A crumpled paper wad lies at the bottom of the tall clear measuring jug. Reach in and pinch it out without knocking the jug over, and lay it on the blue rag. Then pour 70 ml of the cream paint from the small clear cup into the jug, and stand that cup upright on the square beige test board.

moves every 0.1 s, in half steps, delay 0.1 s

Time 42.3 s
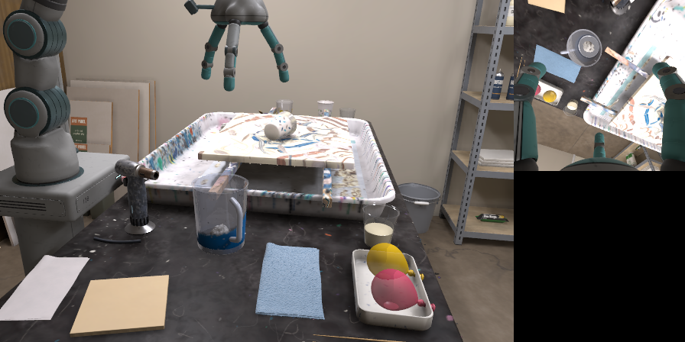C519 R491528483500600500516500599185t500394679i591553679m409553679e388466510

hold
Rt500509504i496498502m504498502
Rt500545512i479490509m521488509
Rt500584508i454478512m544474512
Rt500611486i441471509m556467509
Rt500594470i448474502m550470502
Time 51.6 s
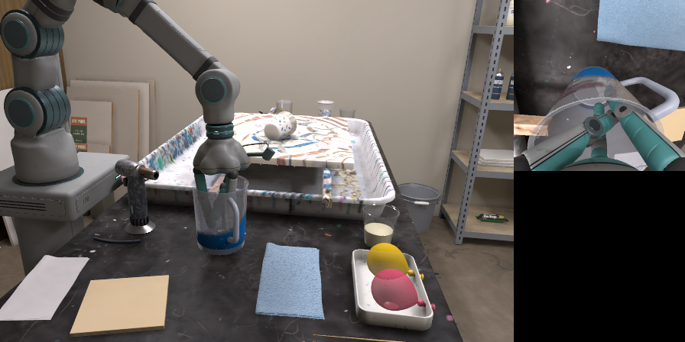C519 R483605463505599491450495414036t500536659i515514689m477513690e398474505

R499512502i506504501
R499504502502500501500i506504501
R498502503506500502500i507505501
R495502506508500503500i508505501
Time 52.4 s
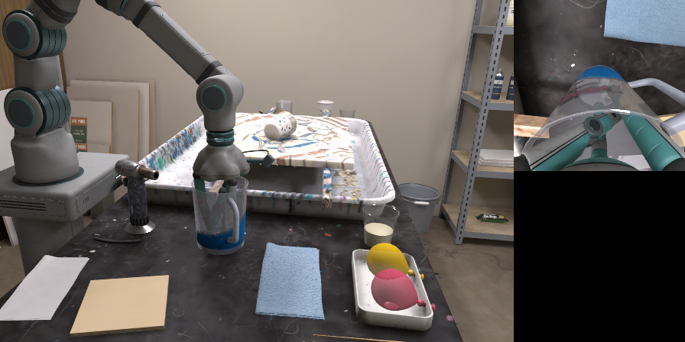C519 R482606466501600499450500413038t500536658i519517689m477512689e401475503

Ri506504499
Ri508505500
Ri509505502
Ri509504503m498500501
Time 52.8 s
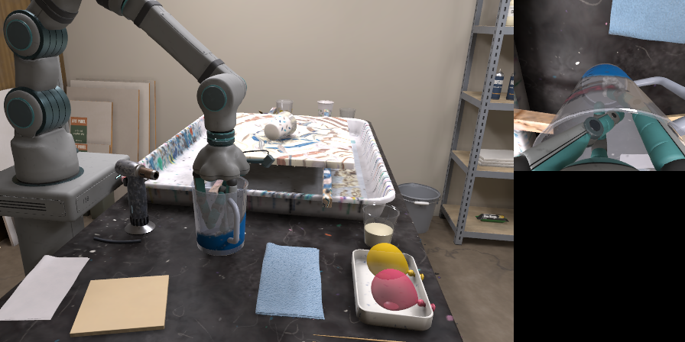C519 R482606467500600502450502413037t500536658i517517686m478512689e402476503

R500504497499500502500t500499501i512505503
Ri508503502m497500501
Rt500498501i508504502
Rt500499500i505503502m497501501
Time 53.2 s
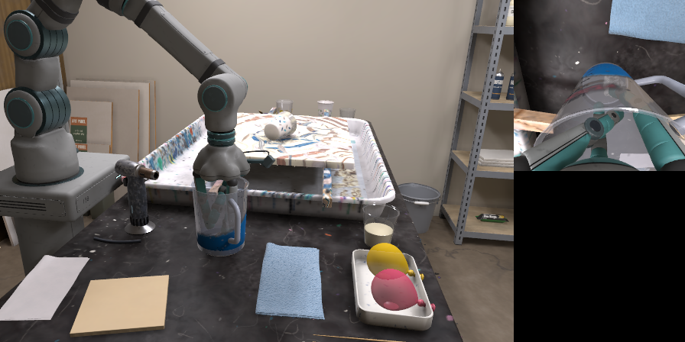C519 R482606467499600502450501413041t500536658i522518688m476512690e402476503

R500494500
R498476499t500499500i503503502m497503501
R503466492492504497500t500499501i499501501m498502500
R507474481483514492500t500500501i498500501m499501500
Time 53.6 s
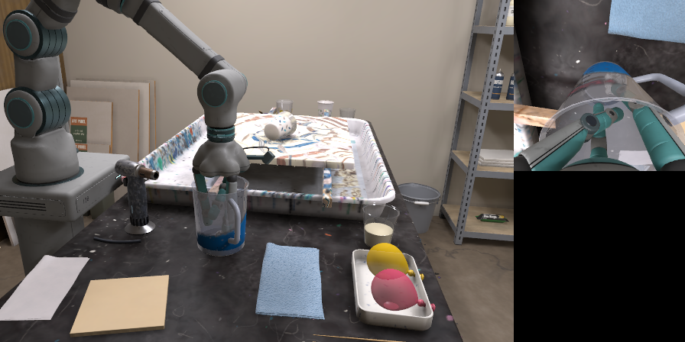C519 R482602466500600500449500414046t500535658i526521690m473514691e399474504

R507496478481516493500t500501500i495498500m500501500
R505514486489510494500i496498499m498502500
R501524496i496498499m498502500
R498526499m499500500
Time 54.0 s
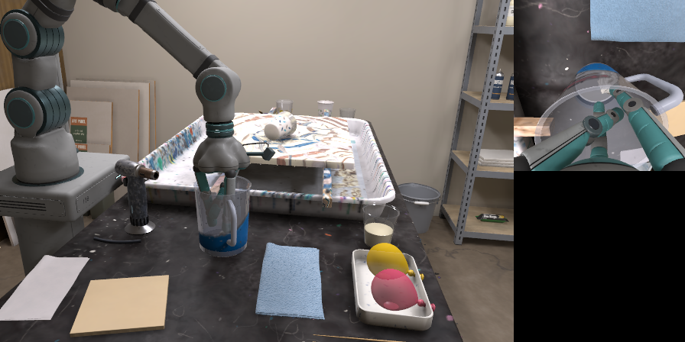C519 R483603462504600492442495419039t500536658i521518690m479512690e398474504

R499520502m495503501
R498510503502500501500m496502500
R496504505503500502500m495502500
R497504508508500503500m495503500
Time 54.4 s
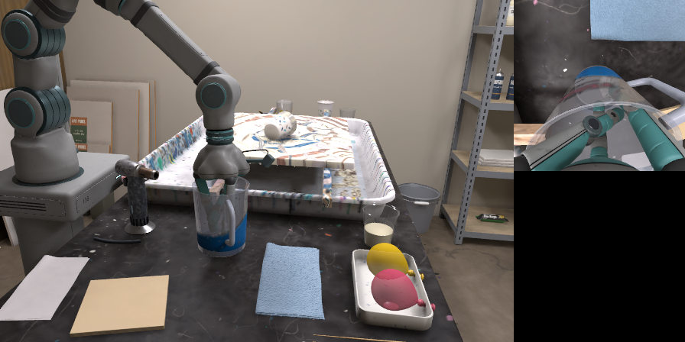C519 R483606463503600493442496419037t500536658i520518690m481510689e400475504

R497504508508498503500t500499501i500499500m493504500
R497502508508500503500m493504501
R497502508508500503500m495503500
hold
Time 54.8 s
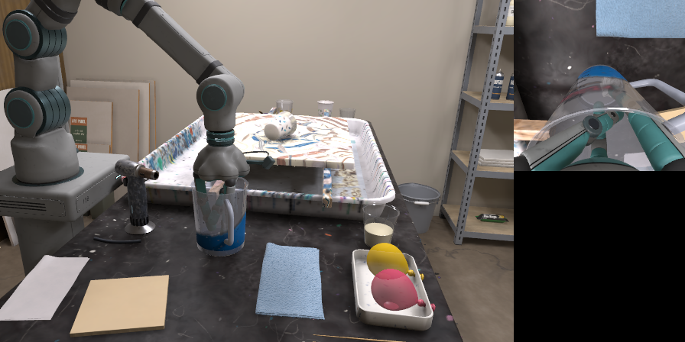C519 R482606465501600499442499418039t500535659i520517689m477512689e401476503

Rm499501500
Rm501500500
hold
R497502500502498501500i501501500
R496502502506492502500m499500500
R496502505510488503500
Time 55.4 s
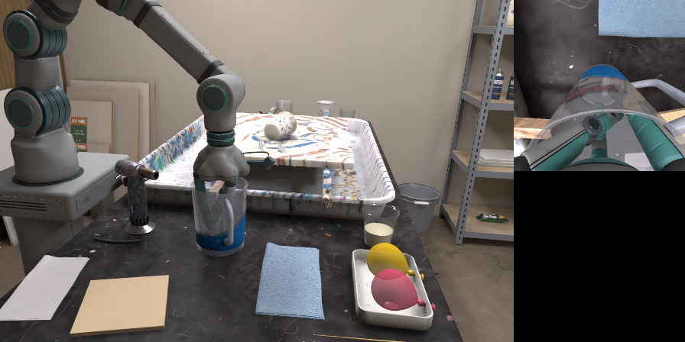C519 R482606465500600500444500417038t500535659i519517689m478512689e402476503

R497502508510486503500t500501500i502501501
R497500508509486502500m498501501
R497500508509486502500i502501501
R497500508510486500500m501500500
